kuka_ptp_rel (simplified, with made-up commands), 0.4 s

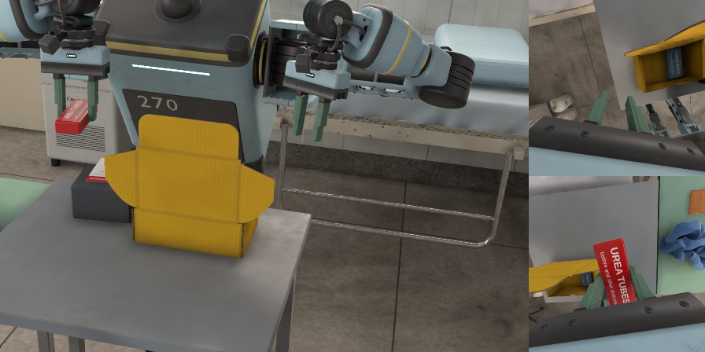R joints 134 25 -71 105 99 -107 74, 464 -81 260, 15 3 -99, 15 -99 -1, 44. L joints 133 76 -66 130 110 -106 32, 372 327 243, 17 -7 -98, -44 -90 -1, 32. Torso joints 345. Base. Camera 1632 490 762, -88 -17 -44, -21 98 5

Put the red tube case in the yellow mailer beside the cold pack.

R: PTP_REL {A1 -0.31, A2 -5.88, A3 -1.48, A4 11.45, A5 2.17, A6 3.72, A7 19.77}
R: GRIP(35.5)
L: PTP_REL {A1 -0.23, A2 0.02, A3 -0.15, A4 0.11, A5 -0.19, A6 0.19, A7 0.01}
SET_torso({t1 1.6})
